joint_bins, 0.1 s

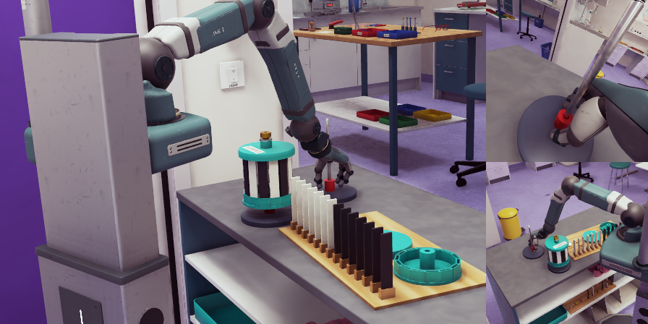R joints 0 69 87 -18 31, 710 31 39, 15 31 -94, 91 -41 1, 46, tips 15 16 124, 21 77 126, 4 77 125. Torso joints 767. Base. Camera -900 -1119 628, 71 65 -25, 66 -75 -6

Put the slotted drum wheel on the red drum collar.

129 125 131 128 127 122 128 128 128 128 128 128 128 128 128 128 128 128 128
